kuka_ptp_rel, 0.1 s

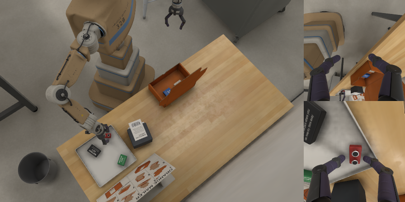R joints 89 98 -133 91 -35 5 -28, 199 -599 20, 19 8 -98, -36 93 0, 44, tips 0 -31 146, 0 29 147. L joints 86 45 -91 121 -70 -6 -16, 348 192 158, 10 -29 -95, 100 2 10, 69, tips 0 43 146, 0 -43 146. Torso joints 565. Base. Camera 535 -866 1613, -10 33 -94, 94 34 3

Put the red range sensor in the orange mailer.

R: GRIP(34.8)
R: SET_thumb({thumb_x 0.0, thumb_y 2.5, thumb_z 0.0})
R: SET_index({index_x 0.0, index_y -2.8, index_z -0.3})
L: PTP_REL {A1 0.00, A2 -0.03, A3 0.00, A4 -0.05, A5 0.00, A6 0.02, A7 -0.02}
L: GRIP(69.5)
